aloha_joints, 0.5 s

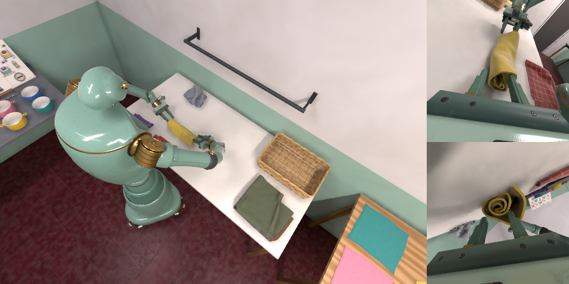R joints 52 33 -99 53 -29 64 48, 436 -133 50, 0 91 -40, -97 10 23, 45. L joints 51 34 -97 56 -30 60 51, 430 124 49, 0 -91 -41, -96 -11 24, 46. Torso joints 428. Base. Camera -123 -658 1288, 42 29 -86, 64 -76 6
[0.895, 0.594, -1.697, 0.974, -0.524, 1.051, 0.889, 0.42, 0.911, 0.584, -1.721, 0.925, -0.506, 1.109, 0.832, 0.41, 0.428, 0.000, 0.000, 0.000]

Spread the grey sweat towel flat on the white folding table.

[0.901, 0.630, -1.698, 0.960, -0.538, 1.111, 0.858, 0.42, 0.917, 0.619, -1.723, 0.906, -0.521, 1.173, 0.800, 0.41, 0.428, 0.000, 0.000, 0.000]
